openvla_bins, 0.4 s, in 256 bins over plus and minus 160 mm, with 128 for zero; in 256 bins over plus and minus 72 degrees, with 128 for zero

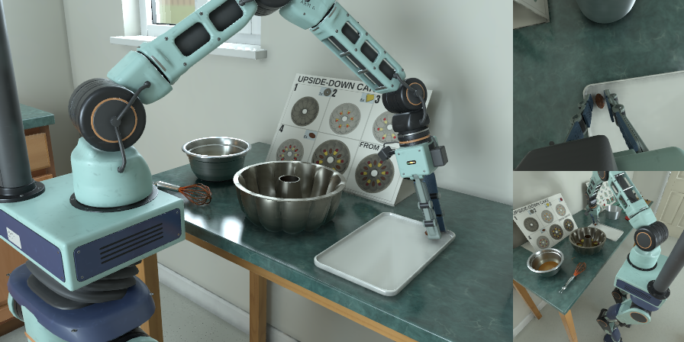R 377 115 998, 28 95 13, -58 27 -77, 28. Base. Camera 473, 0 -94 -34

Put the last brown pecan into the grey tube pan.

128 128 128 128 128 128 30 128 128 128
